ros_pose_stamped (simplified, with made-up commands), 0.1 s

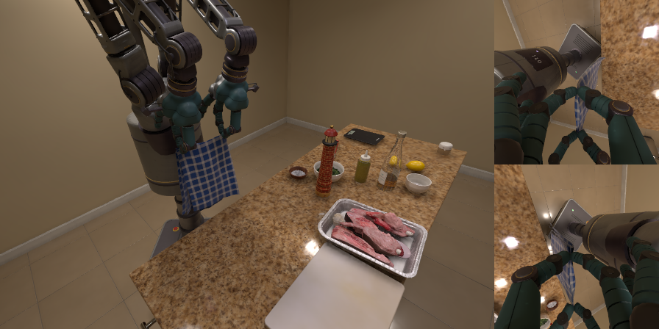R 185 -370 1291, -29 29 -91, -52 75 41, 0, tips 0 -29 231, 37 124 232, 0 -3 231, -37 125 232. L 337 -272 1289, -28 25 -93, 54 -76 -37, 0, tips 0 17 232, 37 -125 232, 0 -10 235, -37 -124 232. Camera 466 -1155 1679, -4 84 -53, 100 1 -6
right_pose: {position: {x: 0.1845, y: -0.3699, z: 1.2908}, orientation: {x: 0.300, y: -0.930, z: -0.189, w: 0.097}}
right_gripper: {position: 0.0000}
right_thumb: {thumb_x: 0.0000, thumb_y: -0.0293, thumb_z: 0.2306}
right_index: {index_x: 0.0368, index_y: 0.1245, index_z: 0.2321}
right_middle: {middle_x: 0.0000, middle_y: -0.0032, middle_z: 0.2309}
right_ring: {ring_x: -0.0368, ring_y: 0.1246, ring_z: 0.2319}
left_pose: {position: {x: 0.3373, y: -0.2718, z: 1.2888}, orientation: {x: -0.932, y: -0.307, z: 0.094, w: 0.166}}
left_gripper: {position: 0.0000}
left_thumb: {thumb_x: 0.0000, thumb_y: 0.0169, thumb_z: 0.2319}
left_index: {index_x: 0.0368, index_y: -0.1247, index_z: 0.2320}
left_middle: {middle_x: 0.0000, middle_y: -0.0097, middle_z: 0.2351}
left_ring: {ring_x: -0.0368, ring_y: -0.1244, ring_z: 0.2322}

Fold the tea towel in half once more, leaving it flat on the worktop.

right_pose: {position: {x: 0.1825, y: -0.3645, z: 1.2913}, orientation: {x: 0.353, y: -0.909, z: -0.202, w: 0.086}}
right_thumb: {thumb_x: 0.0000, thumb_y: -0.0156, thumb_z: 0.2258}
right_index: {index_x: 0.0369, index_y: 0.1241, index_z: 0.2323}
right_middle: {middle_x: 0.0000, middle_y: -0.0199, middle_z: 0.2212}
right_ring: {ring_x: -0.0369, ring_y: 0.1243, ring_z: 0.2321}
left_pose: {position: {x: 0.3229, y: -0.2478, z: 1.2885}, orientation: {x: -0.910, y: -0.360, z: 0.081, w: 0.188}}
left_thumb: {thumb_x: 0.0000, thumb_y: -0.0013, thumb_z: 0.2243}
left_index: {index_x: 0.0369, index_y: -0.1244, index_z: 0.2321}
left_middle: {middle_x: 0.0000, middle_y: 0.0180, middle_z: 0.2213}
left_ring: {ring_x: -0.0369, ring_y: -0.1253, ring_z: 0.2321}
